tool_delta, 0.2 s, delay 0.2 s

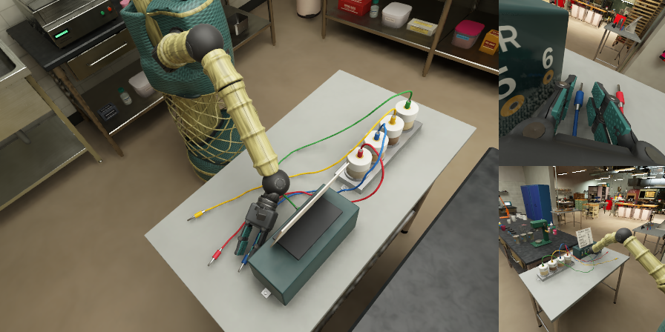R -153 933 380, -46 42 -78, -86 0 51, 30. Camera 968, -12 79 60, 99 15 0

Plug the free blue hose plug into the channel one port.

R493500502499500500490
